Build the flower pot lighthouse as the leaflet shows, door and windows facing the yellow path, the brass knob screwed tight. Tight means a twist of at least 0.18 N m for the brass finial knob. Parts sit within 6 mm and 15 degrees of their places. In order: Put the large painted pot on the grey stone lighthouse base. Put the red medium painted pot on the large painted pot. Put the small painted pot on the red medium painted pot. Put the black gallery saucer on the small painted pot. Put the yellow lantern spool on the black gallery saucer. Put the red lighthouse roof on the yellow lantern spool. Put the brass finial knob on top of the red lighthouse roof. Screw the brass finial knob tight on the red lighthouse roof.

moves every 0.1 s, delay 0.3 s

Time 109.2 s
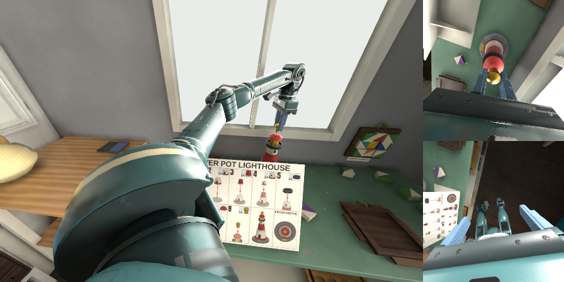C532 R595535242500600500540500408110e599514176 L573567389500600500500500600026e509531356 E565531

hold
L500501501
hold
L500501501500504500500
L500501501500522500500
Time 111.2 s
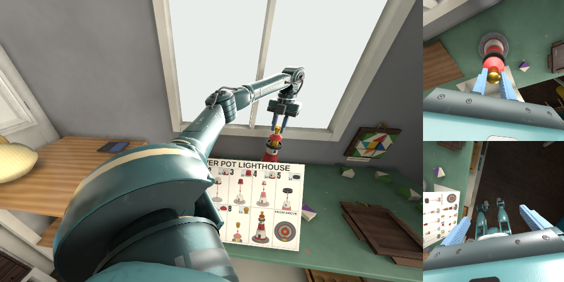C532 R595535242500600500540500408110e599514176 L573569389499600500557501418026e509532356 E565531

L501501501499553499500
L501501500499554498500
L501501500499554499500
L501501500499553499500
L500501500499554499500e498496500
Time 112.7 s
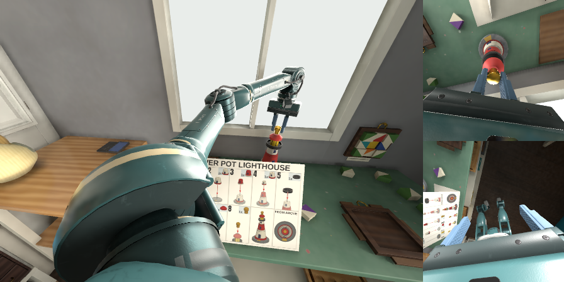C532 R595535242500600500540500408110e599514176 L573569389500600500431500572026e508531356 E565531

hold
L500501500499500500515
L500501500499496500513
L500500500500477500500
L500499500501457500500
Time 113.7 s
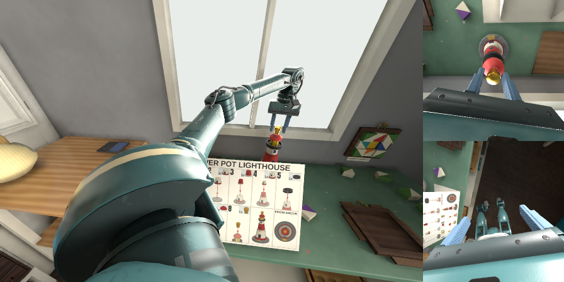C532 R595535242500600500540500408110e599514176 L573569389500600500404500526039e508531356 E565531

L500500500500446500500
L500500500501445500500
L500500500501445501500
L500500500500445501500
L500500500500445501500e499497499
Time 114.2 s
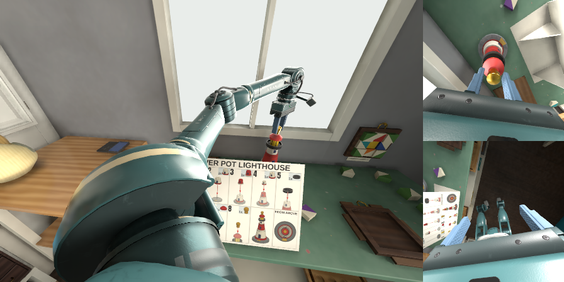C532 R595535242500600500540500408110e599514176 L573569389500600500427500431039e508532356 E565531

L500500500500445500500
L500499500500445500500
L500500500500446501500
L501500500500445501500
L500500500500445501500
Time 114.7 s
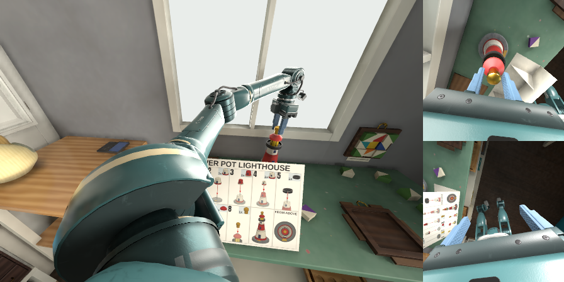C532 R595535242500600500540500408110e599514176 L573570389500600500531500405039e508532356 E565531

L500500500501445501500
L500500500501445501500
L500500499500445500500
L500500500500445500500
L500500500500445501500
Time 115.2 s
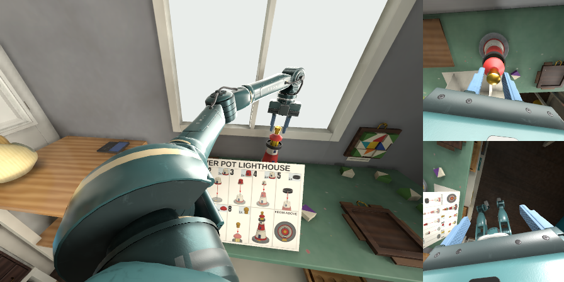C532 R595535242500600500540500408110e599514176 L573570389500600500595500468039e509532356 E565531

L500500500500445501500
L500500500500445501500
L500500500500446501500
L500500500500446501500e499497499
L500500500500448500500
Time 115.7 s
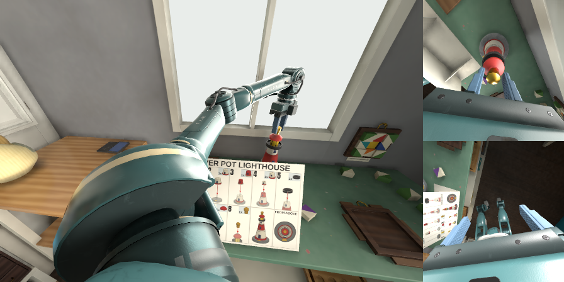C532 R595535242500600500540500408110e599514176 L573569389500600500576500565039e509532356 E565531

L499500500500454500494
L500500500500469500500
L500500500500485501500
L500500500500495500494
L500500500500499500500
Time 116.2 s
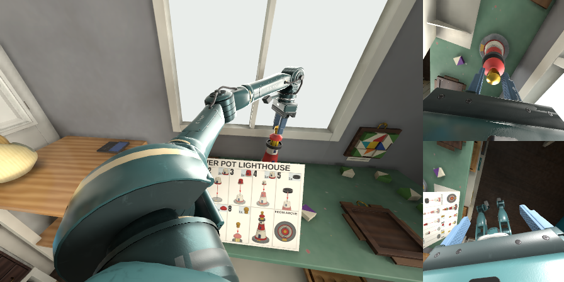C532 R595535242500600500540500408110e599514176 L573569389500600500494500600033e508532356 E565531

L500500500500500500494
hold
L500500500500500500494
hold
hold
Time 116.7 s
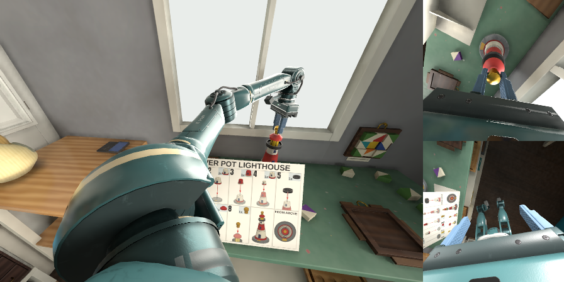C532 R595535242500600500540500408110e599514176 L573569389500600500486500599026e509532356 E565531

L500500500500523500500
L500500500500546499500
L500500500500554499500
L500500500500554499500
L500500500500555499500
L500500500500555499500
L500500500500555499500
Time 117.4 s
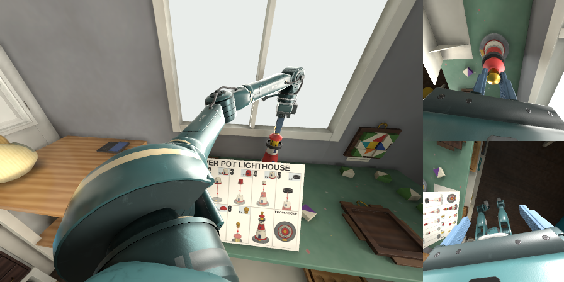C532 R595535242500600500540500408110e599514176 L573569389500600500556500583026e509532356 E565531

L500500500500556499500
L500500500500556499500
L500500500500555499500
L500500500499554499500
L500500500499555499500
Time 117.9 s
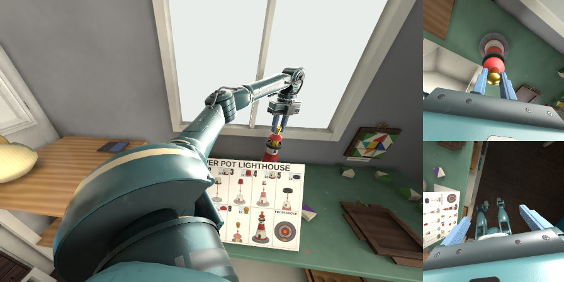C532 R595535242500600500540500408110e599514176 L573569389500600500600500493026e509532356 E565531

L500500500499555499500
L500500500500556499500
L500500500499555499500
L500500500499555499500
L500500500499555499500
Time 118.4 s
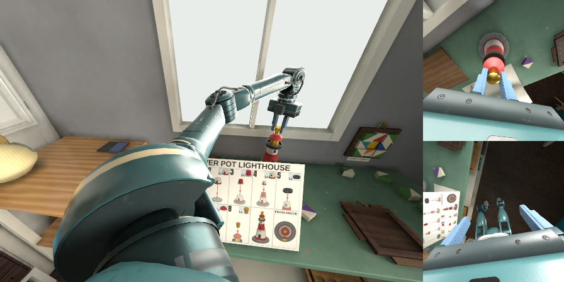C532 R595535242500600500540500408110e599514176 L573569389499600500555501417026e509532356 E565531

L500500500499555499500
L500500500499555499500
L500500500499554499500
L500500500499555499500e499496500
L500500500499555499500
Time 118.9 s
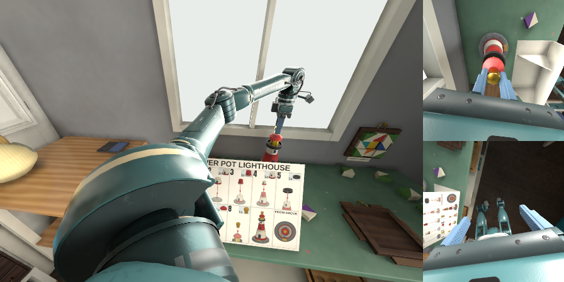C532 R595535242500600500540500408110e599514176 L573569389500600501448501415026e508532356 E565531

L500500500499555500500
L500500500500555500500
L500500500500554499500
L500500500499555499500
L500500500499556499500
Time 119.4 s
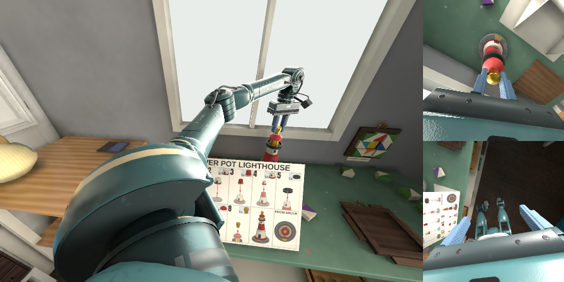C532 R595535242500600500540500408110e599514176 L573569389500600500400500501026e508531356 E565531

L500500500500551499500
L500500500500532499500
hold
hold
hold
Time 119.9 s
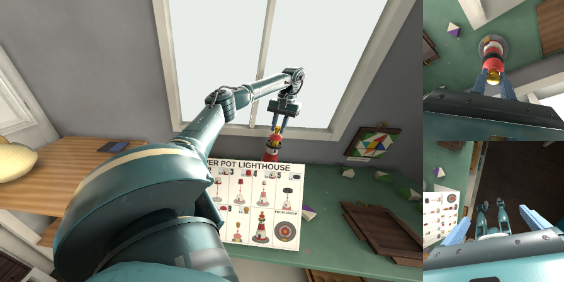C532 R595535242500600500540500408110e599514176 L573569389500600500436500576026e508531356 E565531

L500500500500500500514
L500499500500497500513
L500499500500478500500
L501500500500457500500
L500501500500448500500
L500500500500447500500
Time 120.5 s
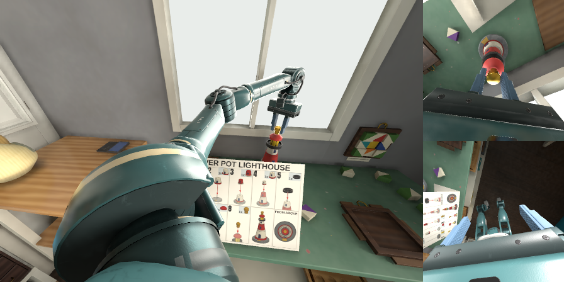C532 R595535242500600500540500408110e599514176 L573569389500600500438499578036e508531356 E565531

L500500500500447500500
L500500500500446501500
L500500500500446501500
L500500500500446500500
L500500500501446500500
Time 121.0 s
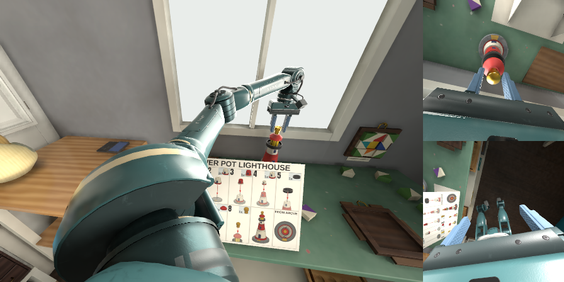C532 R595535242500600500540500408110e599514176 L573569389500600500401500489039e509532356 E565531

L500500500500447501500e498497499
L500500500500447501500
L500500500500446501500
L500500500500446500500
L500500500500446500500
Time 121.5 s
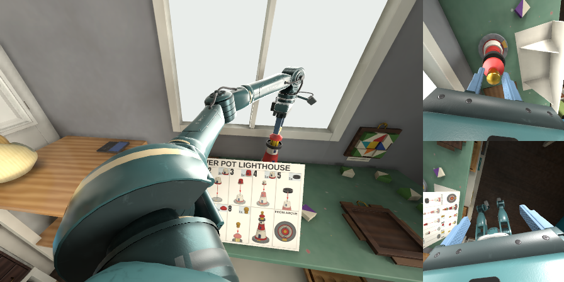C532 R595535242500600500540500408110e599514176 L573570389500600500447500415039e508532356 E565531

L500500500500446501500
L500500500500446501500
L500500500501446501500
L500500500501447501500
L500500500500447501500
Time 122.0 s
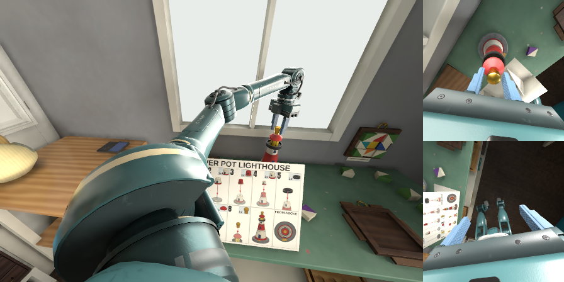C532 R595535242500600500540500408110e599514176 L573570389500600500553500415039e509532356 E565531

L500500500500446500500
L500501500500446500500
L499501500500446501500
L500500500500447501500
L500500500500447501500
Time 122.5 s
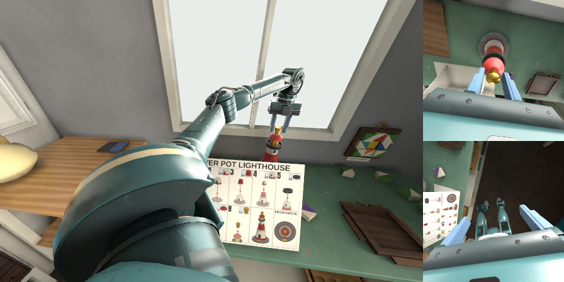C532 R595535242500600500540500408110e599514176 L573570389500600500599500489039e509532356 E565531

L500500500500449501500
L500500500500454501494
L500500500500470500500e498497500
L500500500500485500494
L500500500500495500500
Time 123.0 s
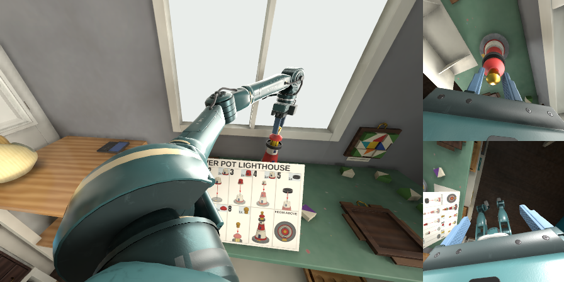C532 R595535242500600500540500408110e599514176 L573570389500600500557500582038e509533356 E565531

L500500500500499500494
L500500500
hold
L500500500500504500500
L500500500500523500494
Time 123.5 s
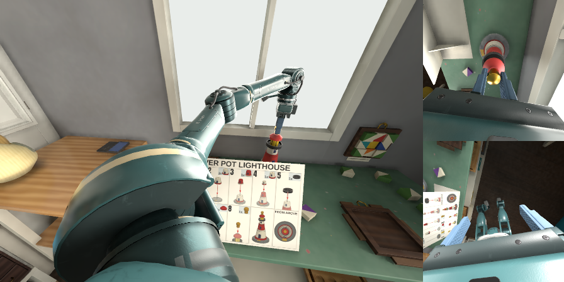C532 R595535242500600500540500408110e599514176 L573570389500600500538500593026e509532356 E565531

L500500500500543499500
L500500500500552499500
L500500500500553499500
L500500500500554499500
L500500500500554499500
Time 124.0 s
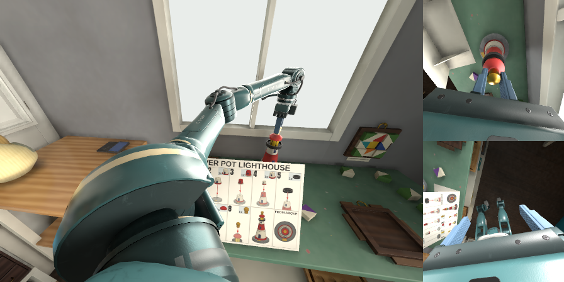C532 R595535242500600500540500408110e599514176 L573570389500600500566500575026e508532356 E565531

L500500500500554499500
L500500500500554499500
L500500500499554499500
L500500500499554499500
L500500500499554499500
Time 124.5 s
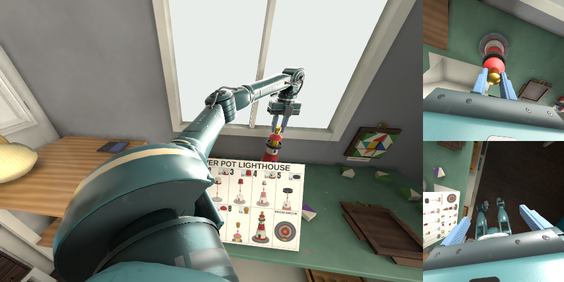C532 R595535242500600500540500408110e599514176 L573570389499600500597501475026e509532356 E565531

L500500500499554499500
L500500500499553499500
L500500500499554499500
L500500500499554499500
L500500500499554499500
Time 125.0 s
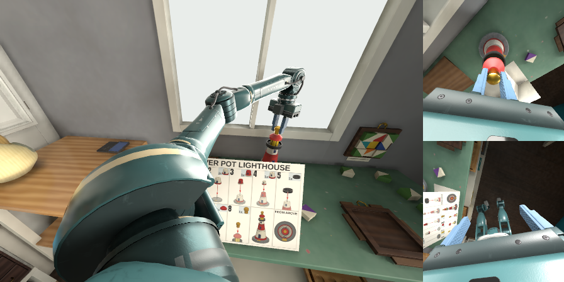C532 R595535242500600500540500408110e599514176 L573570389499600501540501408026e509532356 E565531

L500500500499554499500
L500500500499553499500
L500500500499553499500
L500500500499554500500
L500500500499554500500e501496499
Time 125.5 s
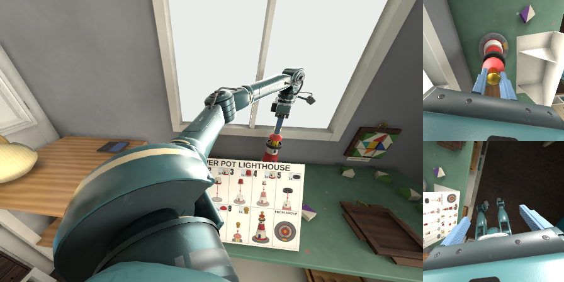C532 R595535242500600500540500408110e599514176 L573570389500600501436501423026e508532356 E565531

L500500500500554500500
L500500500500554499500
L500500500499554499500
L500500500499553499500
L500500500500550499500
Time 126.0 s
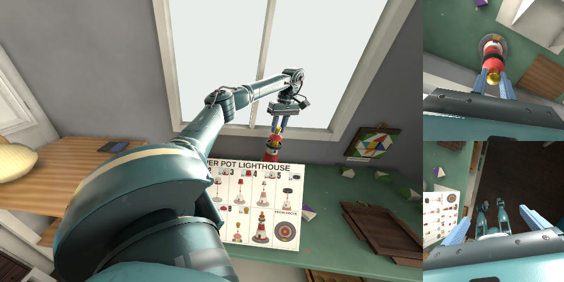C532 R595535242500600500540500408110e599514176 L573570389500600500401500513026e508532356 E565531

L500500500500532499500
hold
hold
hold
L500500500499500500514
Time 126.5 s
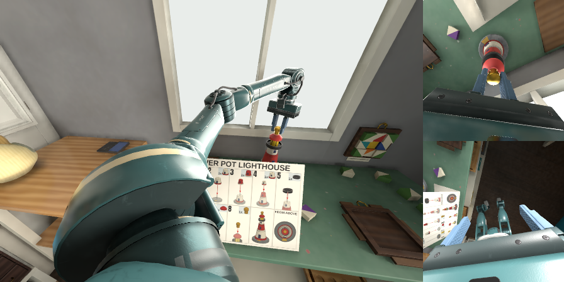C532 R595535242500600500540500408110e599514176 L573570389500600500439500579026e508532356 E565531

L501500500499497500513
L501500500500478500500
L500500500500457500500
L499500500500448500500
L500500500500446500500
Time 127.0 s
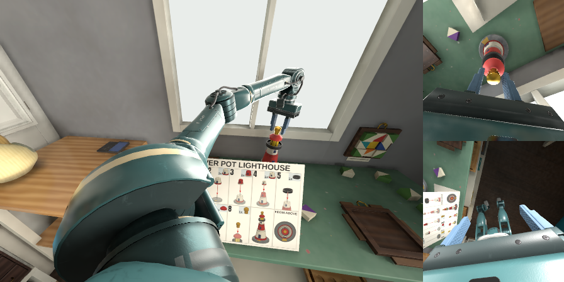C532 R595535242500600500540500408110e599514176 L574570389500600500429500570039e509532356 E565531

L500500500501446501500
L500500500500446501500
L500500500500447500500
L500500500500446500500
L500500500500446501500
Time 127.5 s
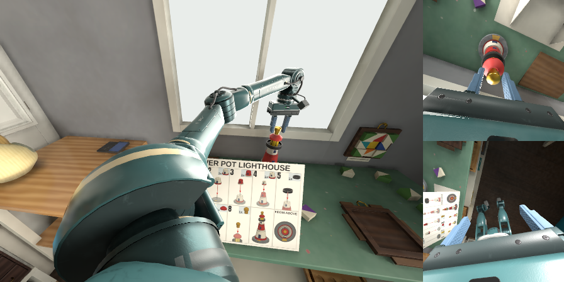C532 R595535242500600500540500408110e599514176 L573570389500600500402500479039e508532356 E565531

L500500500500446501500
L500500500500446501500e501497500
L500500500500446501500
L500500500501446501500
L500500500501447500500
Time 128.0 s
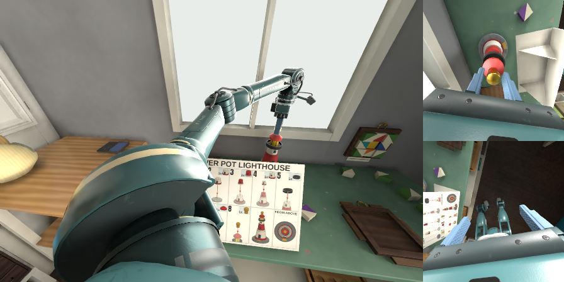C532 R595535242500600500540500408110e599514176 L573570389500600500466500406039e508532356 E565531

L500500500500447500500
L500500500500446501500
L500500500500446501500
L500500500500446501500
L499500500500447501500
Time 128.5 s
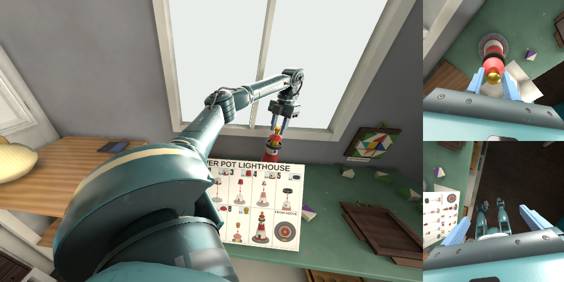C532 R595535242500600500540500408110e599514176 L573570389500600500561500421039e509532356 E565531

L500500500501446501500
L500500500501446501500
L500500500500447500500
L500500500500446500500
L500500500500446501500e500497499
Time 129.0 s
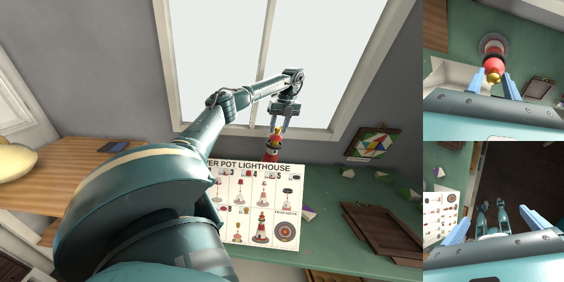C532 R595535242500600500540500408110e599514176 L573570389499600500600501509039e509533356 E565531

L500500500500450501500
L500500500500455500494
L500500500500469500500
L500500500500484500494
L500500500500495500494
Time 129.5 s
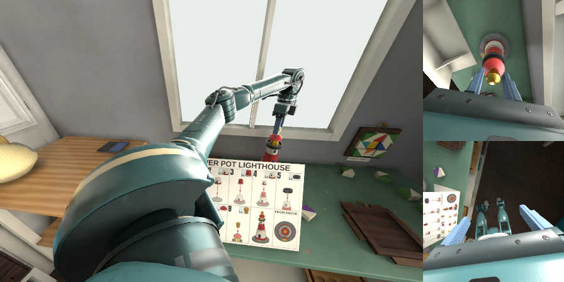C532 R595535242500600500540500408110e599514176 L573570389500600500551500586036e508532356 E565531

L500500500500499500494
L500500500500500500494
hold
L500500500500501500494
hold
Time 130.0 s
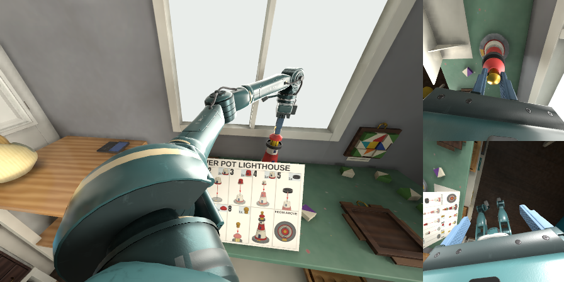C532 R595535242500600500540500408110e599514176 L573570389500600500538500593026e508532356 E565531

L500500500500500500500
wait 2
L500500500500522500500
L500500500500545500500
L500500500500553499500
L500500500500553499500
L500500500500554499500
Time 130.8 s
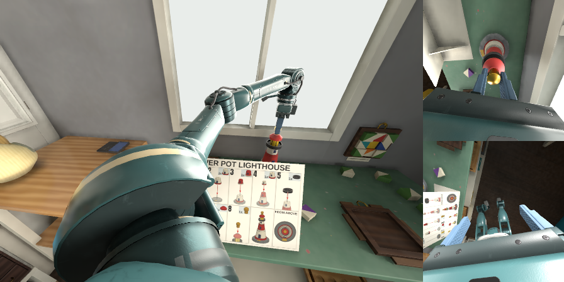C532 R595535242500600500540500408110e599514176 L573570389500600500558500581026e509532356 E565531

L500500500500554499500
L500500500500554499500
L500500500500554499500
L500500500499554499500
L500500500499553499500
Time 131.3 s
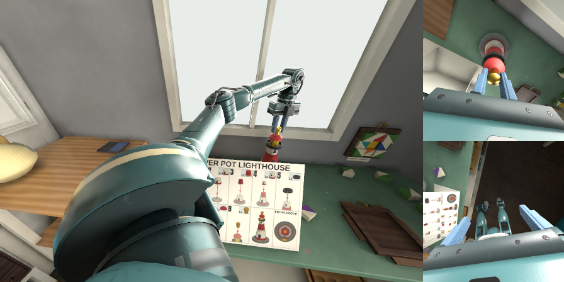C532 R595535242500600500540500408110e599514176 L573570389499600500600501495026e509532356 E565531

L500500500499554499500
L500500500499554499500
L500500500499554499500
L500500500499554499500
L500500500499553499500
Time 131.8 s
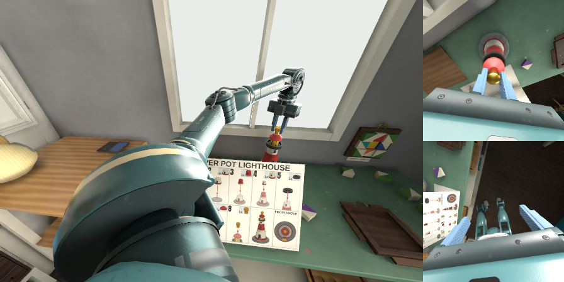C532 R595535242500600500540500408110e599514176 L573570389499600501558501418026e509532356 E565531

L500500500499554499500
L500500500499554499500
L500500500499553499500
L500500500499554499500e499496500
L500500500499554499500
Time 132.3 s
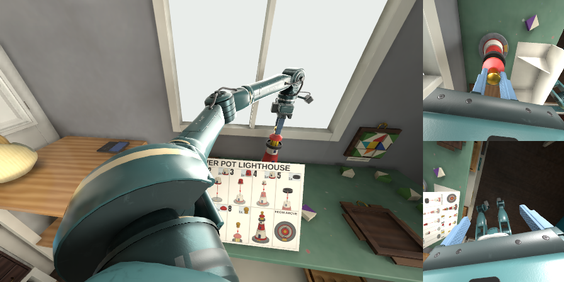C532 R595535242500600500540500408110e599514176 L573570389500600501453501412026e508532356 E565531

L500500500499554500500
L500500500500554500500
L500500500500554499500
L500500500500554499500
L500500500500554499500
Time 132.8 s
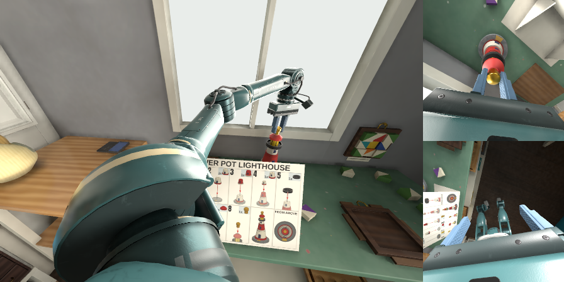C532 R595535242500600500540500408110e599514176 L573570389500600500400500493026e508531356 E565531

L500500500499551499500
L500500500499532499500
hold
L500500500500502500500
hold
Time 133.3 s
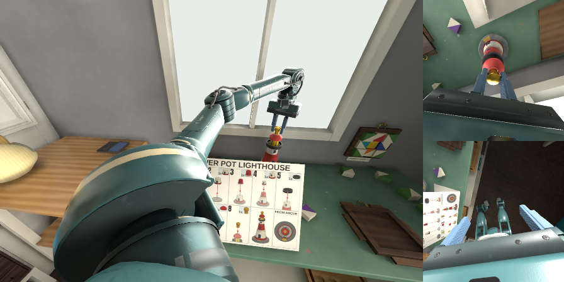C532 R595535242500600500540500408110e599514176 L573570389500600500436500577026e508532356 E565531

hold
L500500500500500500515
L500500500500500500513
hold
hold
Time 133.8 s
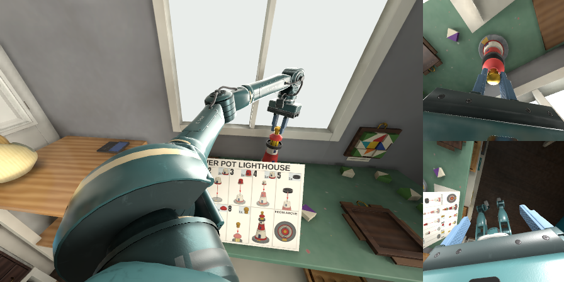C532 R595535242500600500540500408110e599514176 L573570389500600500439500580026e508532356 E565531

L500500500500496500500
L500500500500478500500
L500500500500459500500
L500500500500449500500
L500500500500448500500
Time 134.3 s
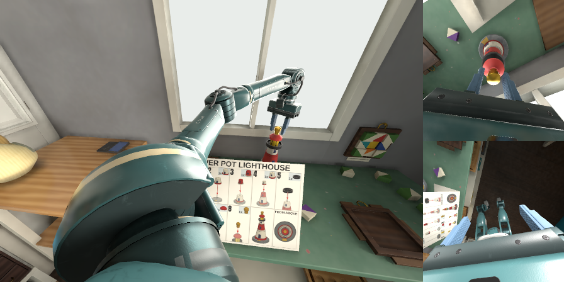C532 R595535242500600500540500408110e599514176 L573570389500600500435500576039e508532356 E565531

L500500500500447501500
L500500500500447501500
L501500500500447500500
L500500500500447500500
L499500500500448501500
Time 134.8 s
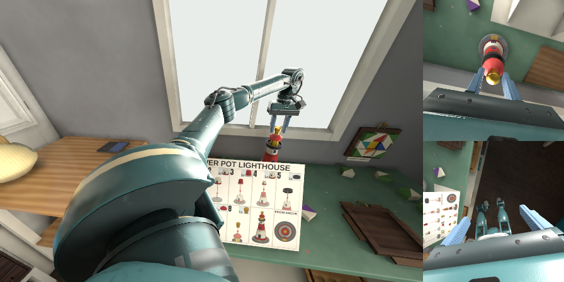C532 R595535242500600500540500408110e599514176 L573570389500600500400500492039e508532356 E565531

L500501500500448501500e500497500
L500500500501447501500
L500499500501447501500
L500500500500448500500
L500501500500448500500
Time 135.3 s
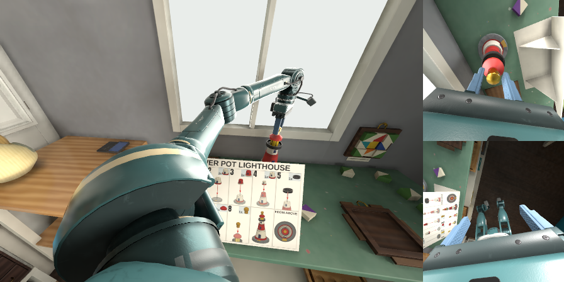C532 R595535242500600500540500408110e599514176 L573571389500600500452500412039e508532356 E565531

L500500500500447500500
L500500500500447501500
L500500500500447501500
L500500500500448501500
L500500500500447501500
